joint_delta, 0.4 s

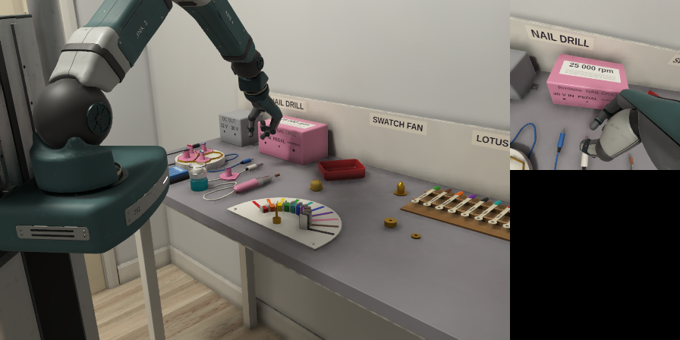R joints -70 45 88 20 53, 245 627 899, -44 20 -88, 84 45 -31, 10, tips 15 29 125, 15 65 125, 6 43 74. Torso joints 624. Base. Camera 458 -699 1273, -16 93 -34, 99 15 -5

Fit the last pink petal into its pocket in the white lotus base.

R489486501641719499t500500500i500500500m500500500 B500500500
